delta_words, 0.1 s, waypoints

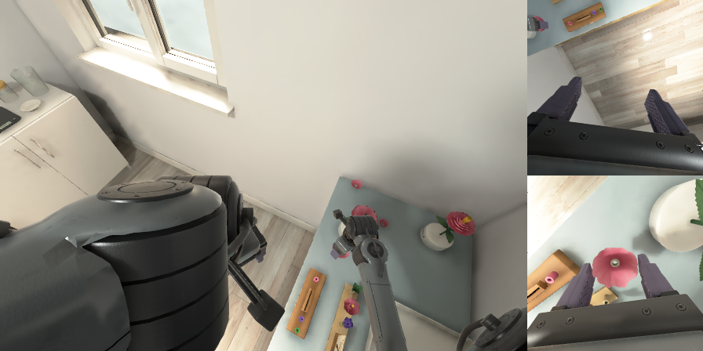R 286 861 253, 0 100 0, 82 0 57, 65. L -56 392 81, 0 100 0, -85 0 -53, 94. Base. Camera 1755, 0 83 56, 100 0 0

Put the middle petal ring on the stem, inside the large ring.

R right 19 up 99 away 23 ccw 5 close 2 L away 1 B500500500
